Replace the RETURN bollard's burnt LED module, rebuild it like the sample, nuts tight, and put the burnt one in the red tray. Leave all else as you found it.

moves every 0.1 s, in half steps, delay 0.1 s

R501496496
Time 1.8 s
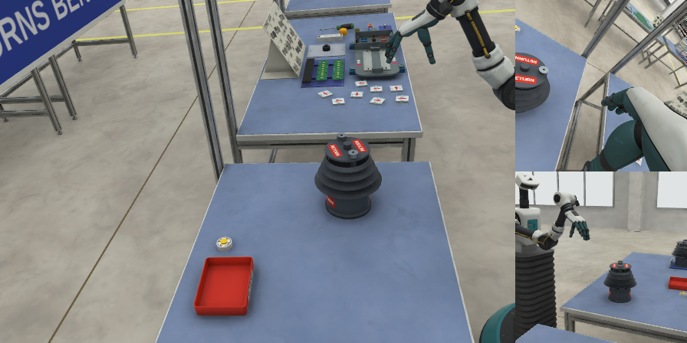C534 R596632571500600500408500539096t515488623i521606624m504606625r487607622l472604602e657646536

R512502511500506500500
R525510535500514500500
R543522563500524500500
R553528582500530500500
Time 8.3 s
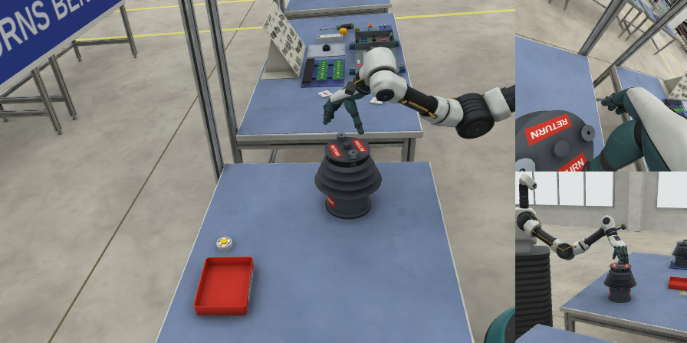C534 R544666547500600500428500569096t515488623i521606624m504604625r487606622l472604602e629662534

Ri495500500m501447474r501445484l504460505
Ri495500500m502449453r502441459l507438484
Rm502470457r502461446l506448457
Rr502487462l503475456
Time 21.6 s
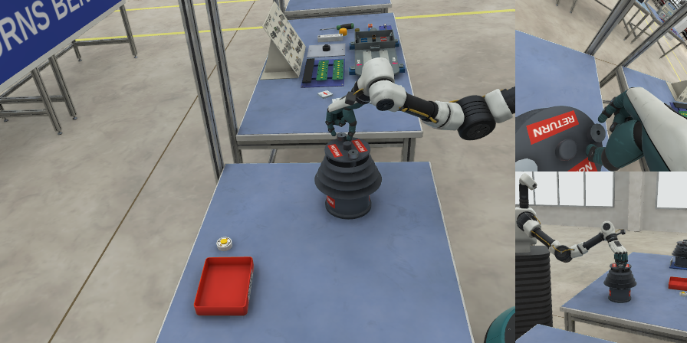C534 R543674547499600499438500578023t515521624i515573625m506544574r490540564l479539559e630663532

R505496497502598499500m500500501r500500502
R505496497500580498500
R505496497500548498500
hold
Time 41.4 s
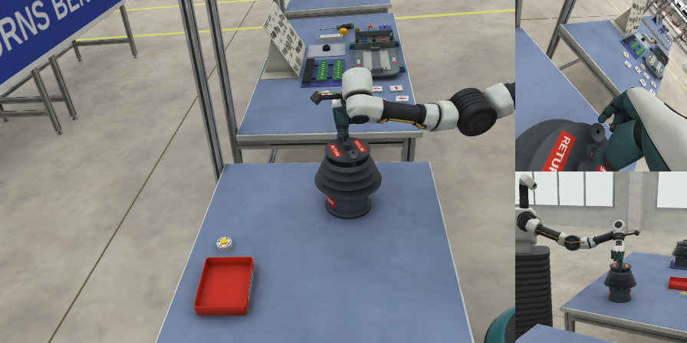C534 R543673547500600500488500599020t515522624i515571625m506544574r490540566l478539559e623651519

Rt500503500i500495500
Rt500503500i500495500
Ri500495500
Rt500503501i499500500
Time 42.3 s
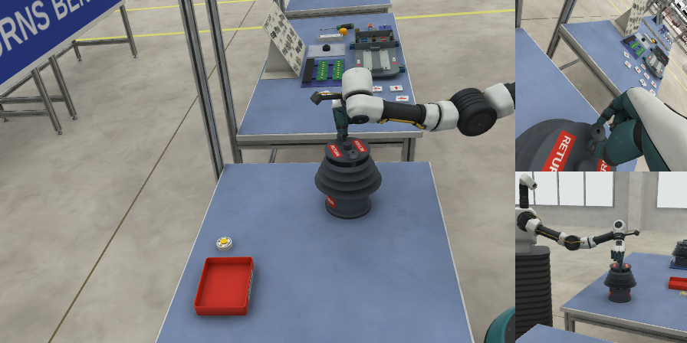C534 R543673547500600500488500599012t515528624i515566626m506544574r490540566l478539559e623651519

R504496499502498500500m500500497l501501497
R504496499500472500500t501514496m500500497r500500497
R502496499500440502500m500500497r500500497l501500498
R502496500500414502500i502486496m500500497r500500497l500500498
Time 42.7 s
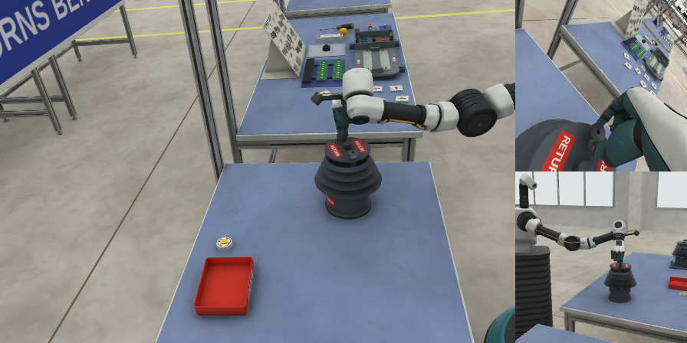C534 R543673547501600500477500597011t516529624i515565625m506544570r490540562l479540556e625656523

R504496501500400500500m500500497r500500497l500500498
R502496500500394500500
R502496499500390500500t500513497m500500497r500501497l500501498
R502496499498388500500
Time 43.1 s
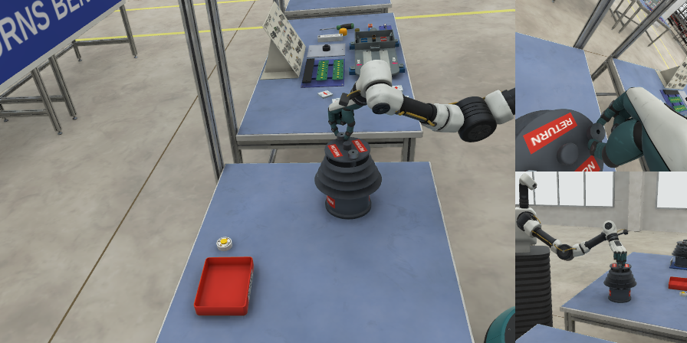C534 R543673547500600500427500569011t516528624i515565625m507544567r490540559l479540554e631665535

R502496499498386500500m500500497l500501498
R504496499498388500500m500501498r499501499
R504496499498392500500
R502496499498394500500
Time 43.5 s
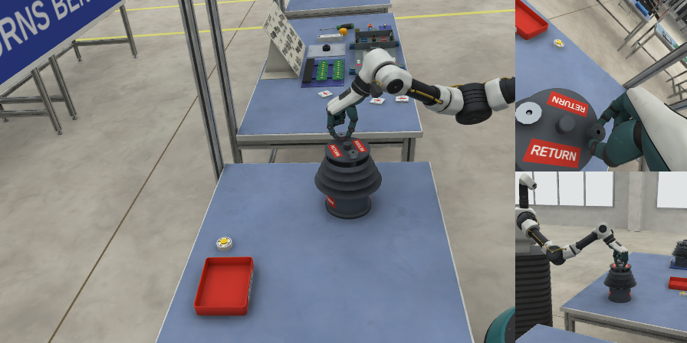C534 R543673547500600501400500500011t515529624i515565625m507544564r490541557l478541552e638663556

R502496499498400500500r500501499l500501499
R502496500498406500500
R504496499498434501500
R504496499
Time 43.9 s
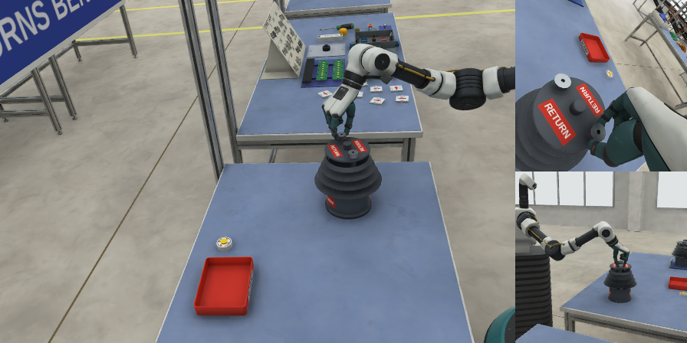C534 R543673547500600501427501432011t515529624i515565625m507545563r490542556l478542551e632652557

R504496499500492500500
hold
hold
hold
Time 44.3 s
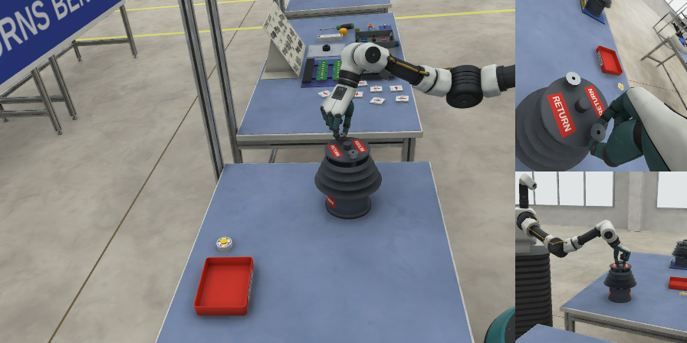C534 R543673547500600500432500426011t515528624i515565625m507545563r490542556l478542551e632651556

R504496499500506500500t501508498i502491498
R504496499500518500500t500501500i500499500
R504496499500546500500t500498500i500502500
R504496499500574500500t500496500i499504500
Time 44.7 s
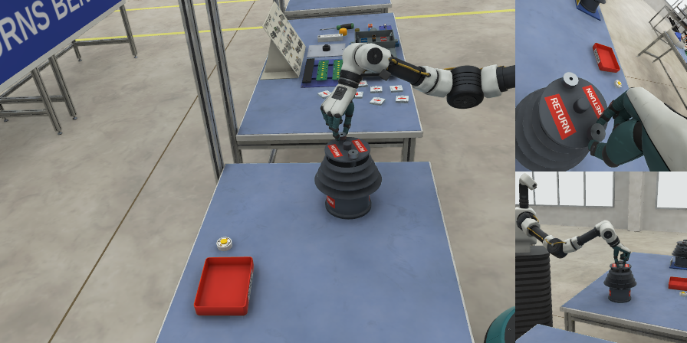C534 R543673547500600500427500432012t514527624i515565626m507545563r490542556l478542551e633652557

R504496499500594500500t501493500i500508500m500500502r500499501l500499501
R504496499500604502500m500499505r500497503
R502498499500610502500i500504500m500500506r500499506l500499504
R501498496500610500500t500499500m500500506r500499505l501497505
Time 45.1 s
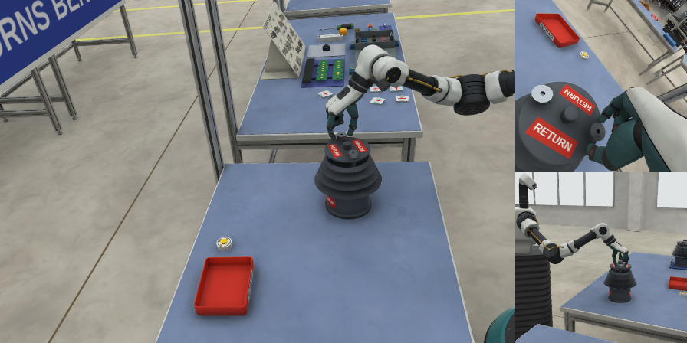C534 R543673547500600500401500489022t515521624i515573626m507544566r490540558l478541552e638660560

R501496496500608498500m500500506l501498506
R503496497502610499500r500500502
R505496497502610499500i500499500r500500502l500501503
R505496497502610499500m499500501r500500502l500500502
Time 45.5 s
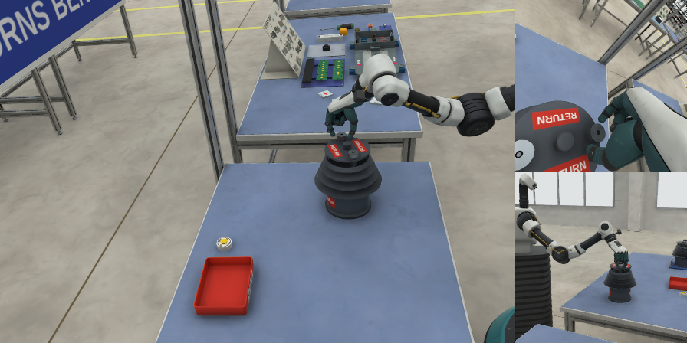C534 R543673547500600499419500558023t515521624i515573626m507544573r490540563l479539558e634666542

R505496497500606498500r500500502
R503496497502600499500r500500502
R503496497502580500500m500500501
R505494497502546500500
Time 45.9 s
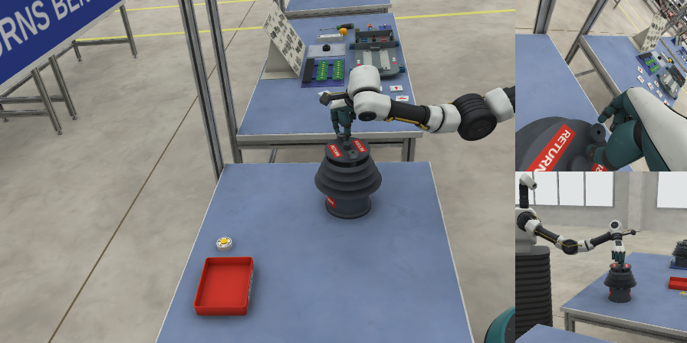C534 R543673547500600500475500597022t515521624i515573626m506544574r490540565l478539560e626657523

hold
hold
hold
Rt500504500i500495500
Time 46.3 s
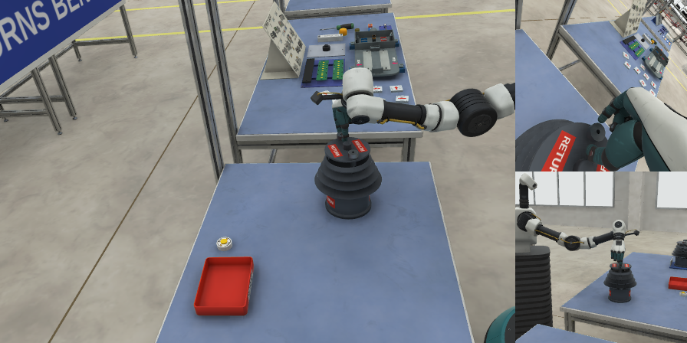C534 R543673547500600500488500599022t515521624i515573626m506544574r490540566l478539560e623651519

Rt500505500i500493500
Rt500505500i500493500
Rt500505500i500493500
Rt500504500i500498499
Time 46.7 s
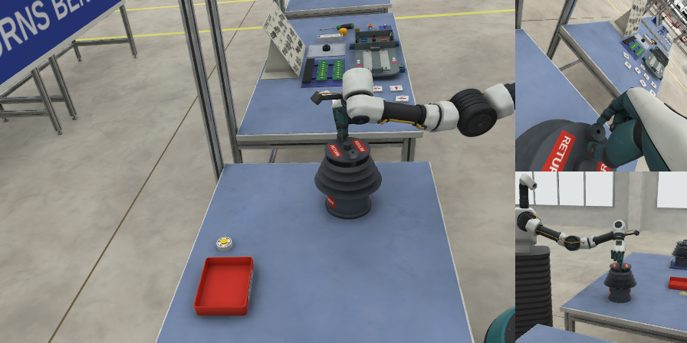C534 R543673547500600500487500599015t515526624i515567626m506544574r490540566l478539560e623651519

Rt500504500
Rt500503499i501492498
Rt501508497i502487497m500500497r500501498l501501498
R502496500500498500500t501511497i503483496r500500497
R502496499500474500500t500512497i502484496m500500497l501501497
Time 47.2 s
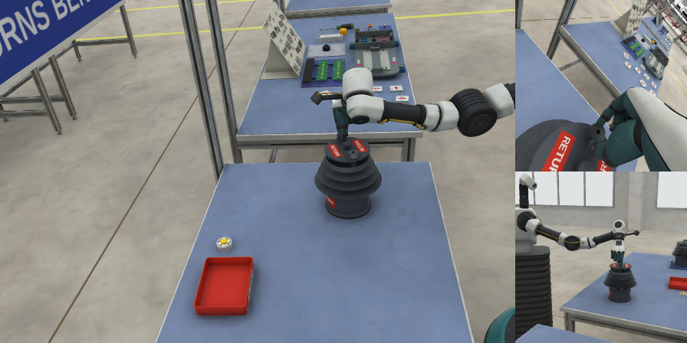C534 R543673547500600500487500599012t516528624i515565626m506544573r490540565l479539559e623651519

R502496499500442500500t501513497i502484496m500500497r500500497
R502498499500414500500t502514496i502484495m500500497r500500497l500500498
R504496499498400500500m500500497l500500498
R504496499498390500500m500500497r500500497l500500498
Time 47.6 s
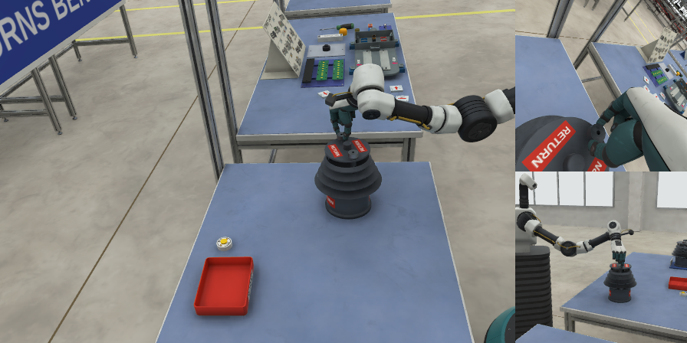C534 R543673547500600500449500586011t515528624i515564626m506544569r490540561l479540556e627659525

R502496499500388500500t501512497i502486496m500500497l500501498
R502496499500388500500t500513496i502485495m500500497r500501497l500501498
R504496499498388500500t500514496i502484495m500500497l500501498
R504496499498388500500m500500497r500501498l500501498
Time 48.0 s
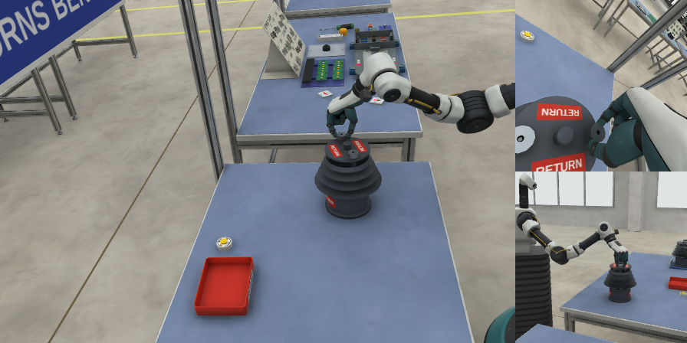C534 R543673547500600501404500528011t516528624i515564626m506544566r490541558l478541553e635665545

R504496499498390500500m500501498l500501498
R504496499498396500500
R504496501498400500500r499501499
R504496501498406500500
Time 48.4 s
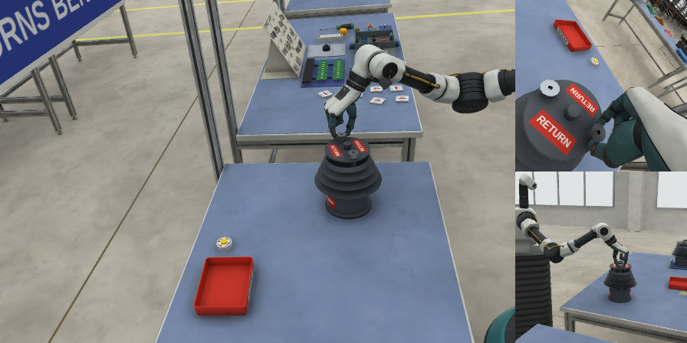C534 R543673547500600501410501457011t515528624i515564626m506545563r490541557l478542551e637658560

R504496501498436500500
R504496499498470500500
Rt501512497i502486496r500501500
Rt501508498i502490497m500500499
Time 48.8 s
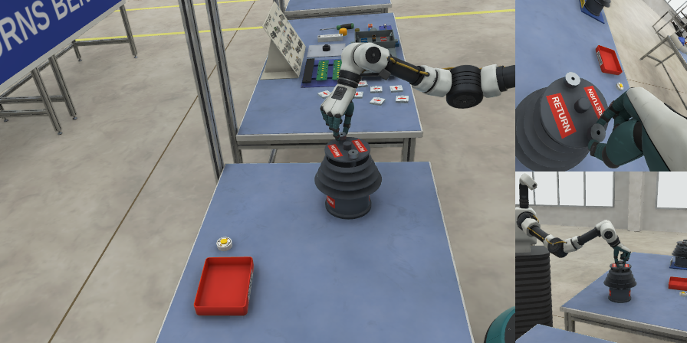C534 R543673547500600500432500427012t515528624i515564626m506545563r490542556l478542551e632651557

R504496501500500500500t501506499i501491498m500499500
Rt501508498i502489497
Rt501510498i502488497m500500501
R504496499500502500500t500506499i501493498
R504496499500508500500t500501500i500499500m500501500
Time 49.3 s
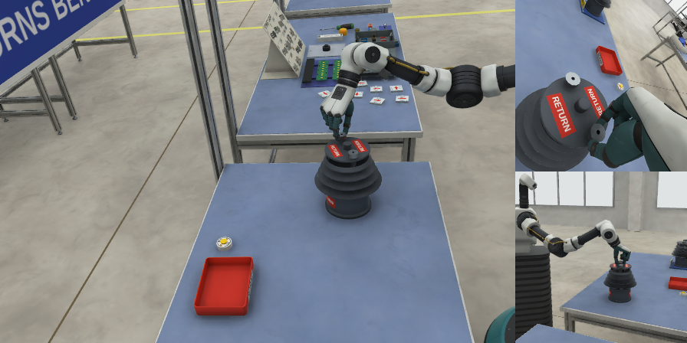C534 R543673547500600500432500427012t515528624i515565626m506545563r490543556l478542551e632651557

R504496499500524500500t500498500i500502500m500500499
R504496501500554500500t500496500i500504500
R506498499500580500500t501492500i500509500m500499501r500499501l500499501
R504496499502598500500t500495500i500507499m500499506r500498504l500500503
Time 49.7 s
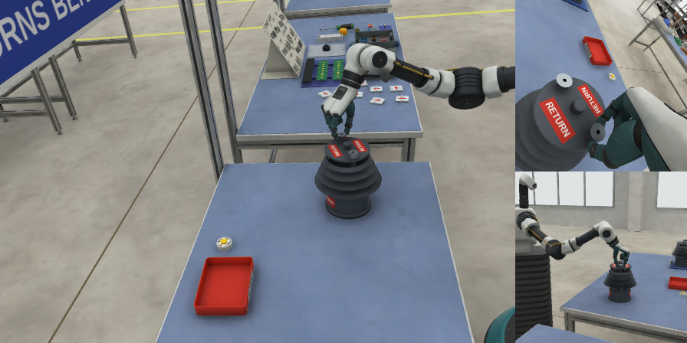C534 R543673547501600500416500445016t515525624i515568626m506545562r490543556l478542551e635654559

R503496497502604500500m500498507r500499504l500499504
R501496496500608500500i500500499m500499507r500499507l501498506
R503498497500610500500m500500506
R503496497500612500500i500499500r500499505l500499502
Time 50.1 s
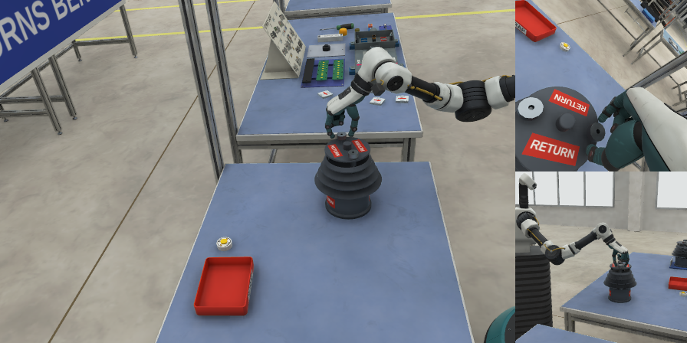C534 R543673547500600500401500512022t515520624i515573625m506543570r490541562l478540556e638663555

R503496497502610500500m500501503r500500502l500500502
R503496497502610500500
R505498497500610498500r500500501
R505496497500602498500
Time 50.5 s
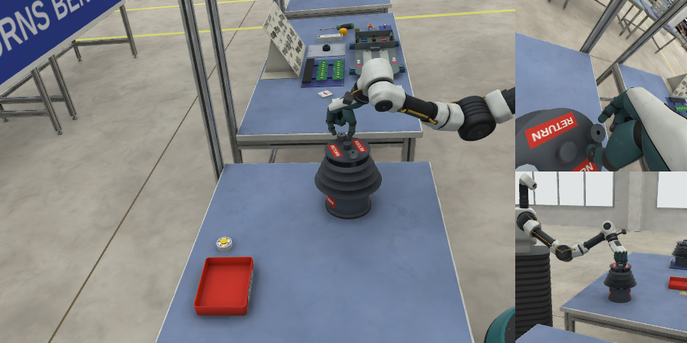C534 R543673547499600499443500582023t515520624i515573625m506544574r490540566l478540559e629663530

R505496497500594498500l501499501
R505494497502570499500
R505494497502538499500
hold
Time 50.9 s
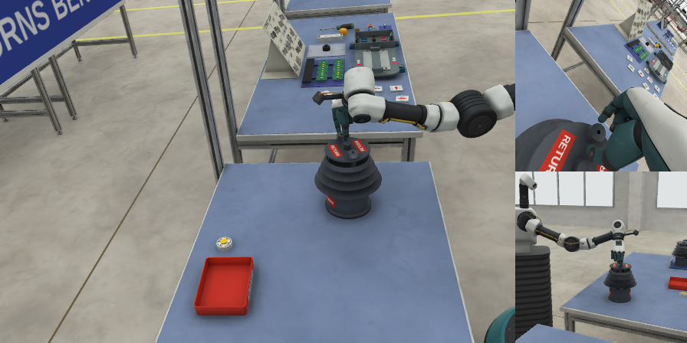C534 R543673547500600500486500599023t515520624i515573625m506544574r490540566l479539560e624653520

hold
hold
Rt500505500i500497500
hold
